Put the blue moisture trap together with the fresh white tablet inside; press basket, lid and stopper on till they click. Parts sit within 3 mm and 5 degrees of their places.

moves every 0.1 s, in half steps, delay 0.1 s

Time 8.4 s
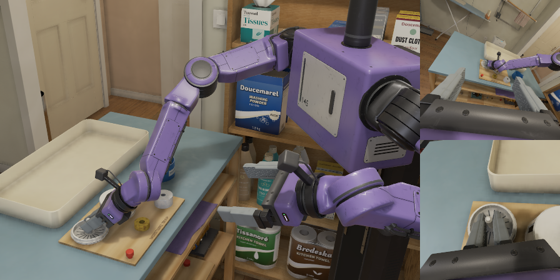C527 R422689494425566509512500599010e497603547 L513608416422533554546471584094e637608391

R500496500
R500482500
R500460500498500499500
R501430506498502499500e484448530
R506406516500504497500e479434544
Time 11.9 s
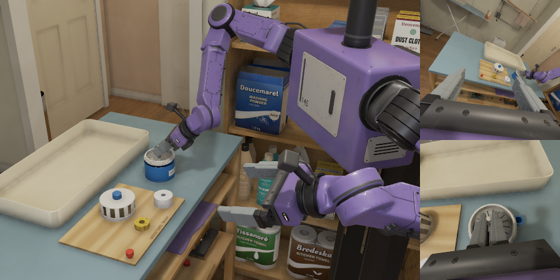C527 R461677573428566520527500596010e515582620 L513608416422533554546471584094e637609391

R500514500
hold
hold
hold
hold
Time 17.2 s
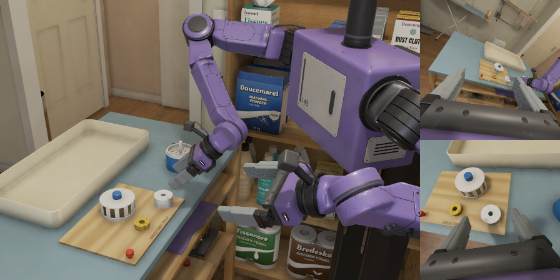C527 R478673529428569505507500600079e495583588 L513608416422533554546471584094e637609391

R449566503
R450574502e494538481 Le500498500
R460568501
R474556502
R487534501
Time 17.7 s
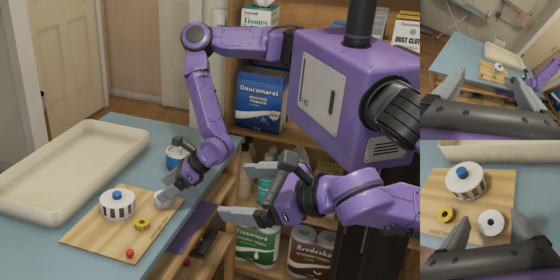C527 R468687529428569505507500600079e494590584 L513608416422533554546471584094e637608391

hold
hold
hold
R500500500502500501500
hold
hold
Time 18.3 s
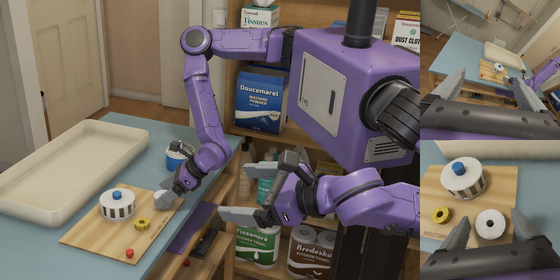C527 R468689529428569505507500600079e494591583 L513608416422533554546471584094e637608391

hold
R500500500500500500460
R500500500500500500460
R500500500500500500460
R500500503500500500490
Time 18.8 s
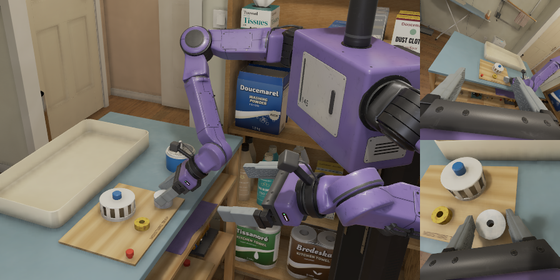C527 R468689529427569505507500600055e494591583 L513608416422533554546471584094e637608391

R500490503500500500490
R500474503498500499490
R500446503498502499500e504468525
R501414506500506500500e510452534
R503392520500510500500e518438551
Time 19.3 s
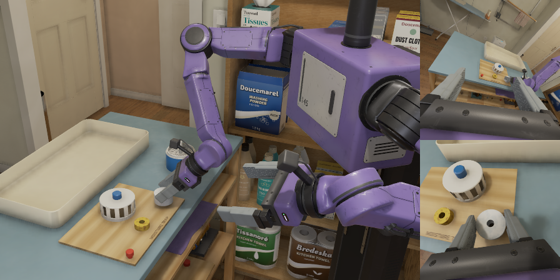C527 R468684530428569505507500600055e495586587 L513608416422533554546471584094e637608391

R507384546500512500500e532432576
R510398580500514500500e549444601
R514428612502514501500e568466626
R516456634502514501500
R518476645502514501500
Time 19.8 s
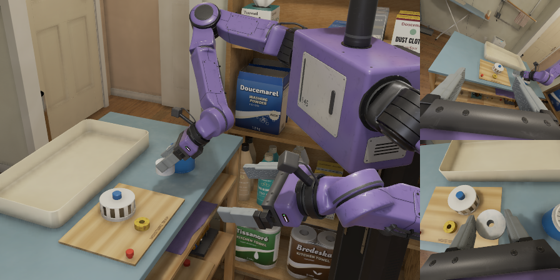C527 R470664543429569511515500599055e506576608 L513608416422533554546471584094e637609391

R519486640500514500500
R518492630500514500500
R517496608
R515498584500506500500e684634586
R511500557e650616547
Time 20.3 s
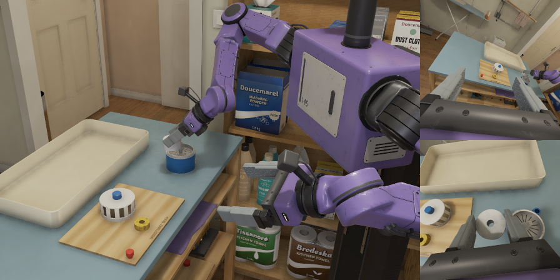C527 R473661570430569517523500597055e539592635 L513608416422533554546471584094e637609391

Re588566518
hold
R499500502
hold
hold
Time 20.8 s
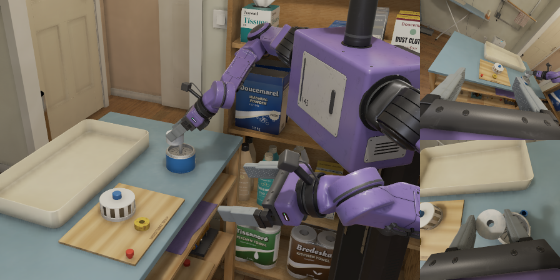C527 R474661575430569517524500597055e550600637 L513608416422533554546471584094e637608391

hold
hold
R504498508500514500500
R507500517500528500500
R509498526500540500500
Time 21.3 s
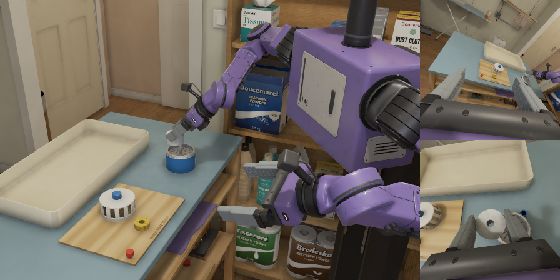C527 R474661576431569519527500596055e547598637 L513608416422533554546471584094e637608391

R508500530500544500500
R509498533502546501500
R510498531503546500500
R511498530503546500500
R512500528501546498500
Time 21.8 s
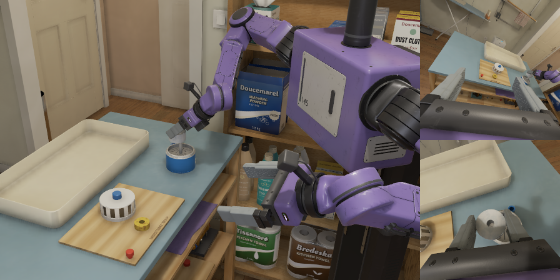C527 R476661582440569540555500583055e528582630 L513608416422533554546471584094e637608391

R513504531500540500500
R511510532500530500500
R510520527500518500500
R507526517
R504526508
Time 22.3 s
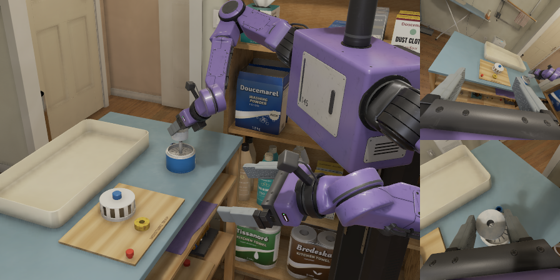C527 R478663588451569553573500568055e523579626 L513608416422533554546471584094e637608391

R500524503
R500524500
R500528500
R502532501e478504482
R500534500e477506481
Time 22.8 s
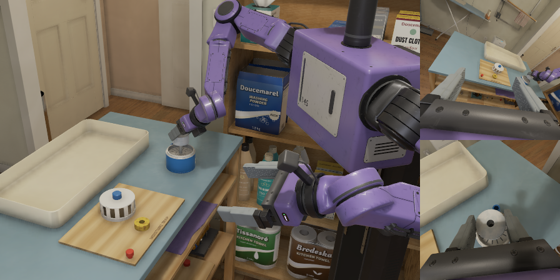C527 R479669589451569553573500568055e519579623 L513608416422533554546471584094e637608391

R500534500e478508482
R501534498e476510478
R501532498
R501528498
hold
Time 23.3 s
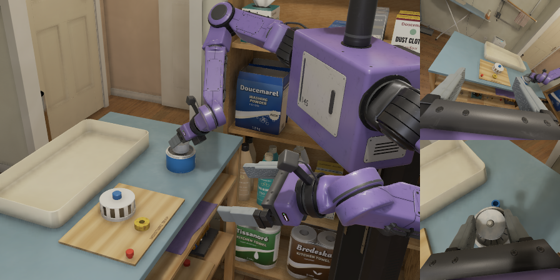C527 R479676588451569553573500568055e514581619 L513608416422533554546471584094e637608391

hold
hold
hold
R500500500500500500519
R501496498
R506484495
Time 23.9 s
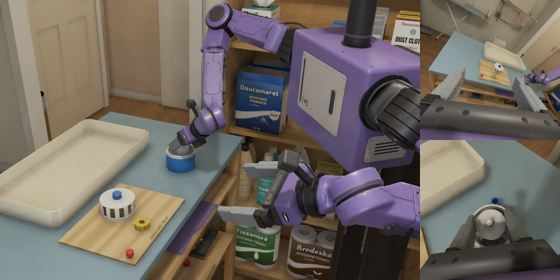C527 R479678588451569553573500568073e514581619 L513608416422533554546471584094e637608391

R511470488
R514450470500494500500
R508434450502486501500e504482501
R492436424502474501500
R472450404502464501500
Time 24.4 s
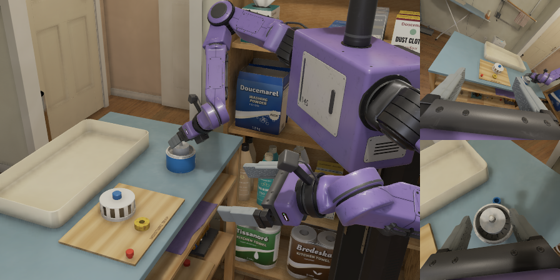C527 R481669583449569551570500571074e515578619 L513608416422533554546471584094e637608391

R451470392502456501500
R440486387502452501500
R434496385502452501500e453488435
R432498384499452502500e461496441
R432500384499452502500
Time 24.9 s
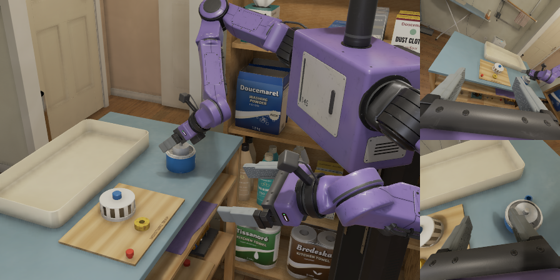C527 R470664561435568534545499589074e505573606 L513608416422533554546471584094e637608391

R432498384499452502500
R434500382499452502500
R435502384499452502500e475498448
R436504386499452502500e478504451
R439506391499454502500e481506455
